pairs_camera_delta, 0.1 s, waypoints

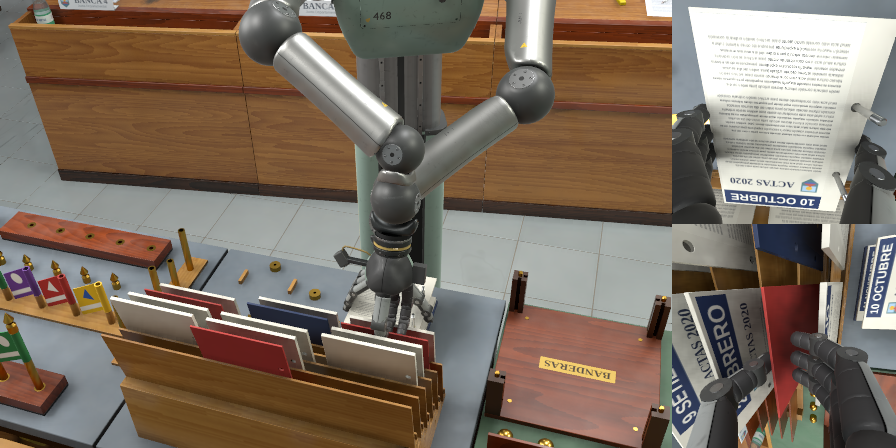R 82 178 1261, -4 93 37, 33 -34 88, 15, tips 0 -18 145, 23 16 146, 0 15 147, -23 16 146. L 106 168 1538, 3 75 65, 94 20 -27, 126, tips 0 83 140, 23 -81 142, 0 -80 142, -23 -80 142. Base. Camera 1165, -6 -78 -62

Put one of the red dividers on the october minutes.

R: position x=+0 y=+0 z=+0 rotation rx=+0.0 ry=+0.4 rz=+0.3 grip=-10 thumb thumb_x=+0 thumb_y=+4 thumb_z=+0 index index_x=+0 index_y=-4 index_z=+0 middle middle_x=+0 middle_y=-6 middle_z=+0 ring ring_x=+0 ring_y=-4 ring_z=+0 | L: position x=+2 y=+31 z=+25 rotation rx=-0.9 ry=+0.0 rz=+0.3 thumb thumb_x=+0 thumb_y=-11 thumb_z=+5 index index_x=+0 index_y=+8 index_z=+3 middle middle_x=+0 middle_y=+7 middle_z=+3 ring ring_x=+0 ring_y=+6 ring_z=+3 | base forward=+0 left=+0 turn_left=+0.0
